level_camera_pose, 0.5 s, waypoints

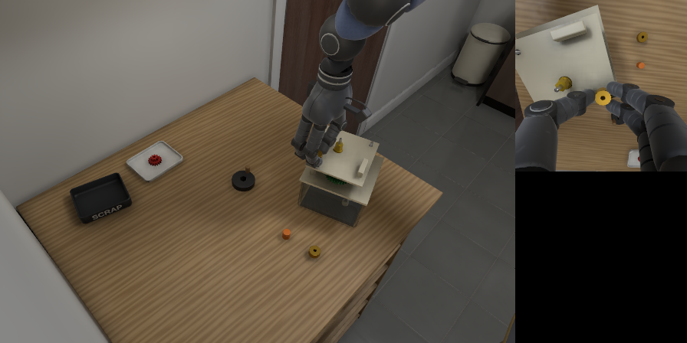R 148 579 584, -1 100 -1, -72 -1 -70, 15, tips 0 -20 176, 15 17 178, -15 18 178. Base. Camera 754, 2 74 67, 100 -3 0
R537645396499600499428499430015t500500500i500500500m500500500 B500500500

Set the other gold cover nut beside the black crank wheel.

R536645396500600500513500401001t500507497i500494498m500493498
